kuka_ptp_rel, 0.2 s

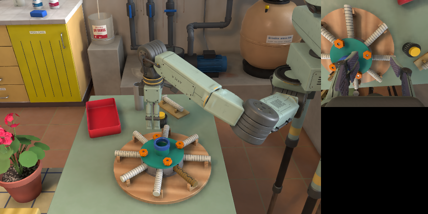R joints -61 107 72 98 70 104 140, 700 72 144, 1 -1 -100, -4 -100 1, 74. Torso joints 607. Base. Camera 626 929 775, 5 -83 -56, -100 -4 -2

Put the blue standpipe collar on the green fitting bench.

PTP_REL {A1 -5.64, A2 -1.08, A3 -0.78, A4 1.61, A5 0.77, A6 0.53, A7 1.55}
